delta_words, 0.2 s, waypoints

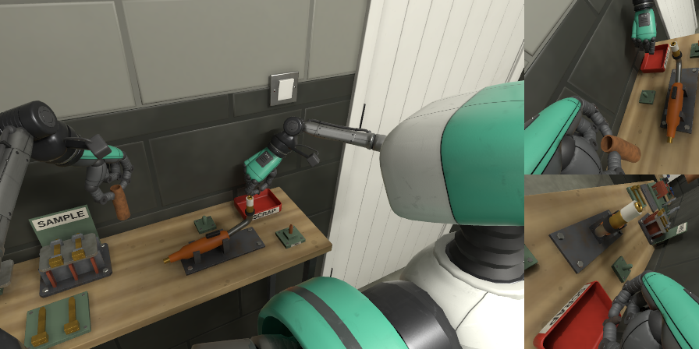R -6 573 758, -12 96 25, -79 6 -61, 0, tips 18 34 106, 19 55 108, 6 44 65, -10 42 57, -22 41 52. L -279 396 509, 0 100 0, -31 0 -95, 8, tips 17 -31 108, 18 -63 109, 6 -45 63, -10 -43 56, -22 -42 51. Base. Camera 639, 1 56 83, 100 -1 0

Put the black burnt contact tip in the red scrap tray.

R down 27 tipaway 0 close 1t500503499i501495497m500500500r500500500l501500500 L right 0 close 8t503473481i506527480m500500500r500500500l500500500 B500500500
